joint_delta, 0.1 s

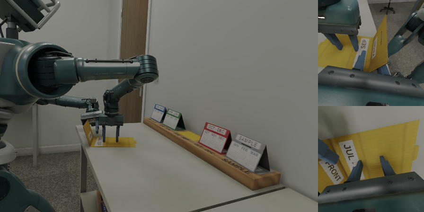R joints 99 41 -121 118 -96 64 28, 377 -157 13, 1 1 -100, 76 -65 0, 50. L joints 56 24 -77 90 -64 66 -90, 342 -66 39, -50 -69 -52, -72 67 -19, 30. Torso joints 348. Base. Camera -307 -921 340, 80 58 -15, 59 -80 7

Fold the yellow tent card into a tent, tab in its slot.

R494499496500494496504501 L501493495487499505504499 B500500500
